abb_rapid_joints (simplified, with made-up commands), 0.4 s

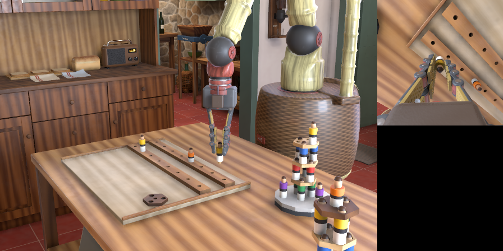R joints -34 19 35 88 0 38 -25, 506 324 111, 1 1 -100, 85 -52 0, 18. Torso joints 268. Base. Camera 982 1478 537, -30 -91 -28, -95 32 -2
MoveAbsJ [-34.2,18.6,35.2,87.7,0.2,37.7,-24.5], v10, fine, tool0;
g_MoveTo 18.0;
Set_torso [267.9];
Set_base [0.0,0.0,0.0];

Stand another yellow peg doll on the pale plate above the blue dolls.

MoveAbsJ [-42.4,14.0,32.2,88.8,0.3,44.3,-19.9], v300, fine, tool0;
g_MoveTo 0.4;
Set_base [0.2,0.1,0.0];
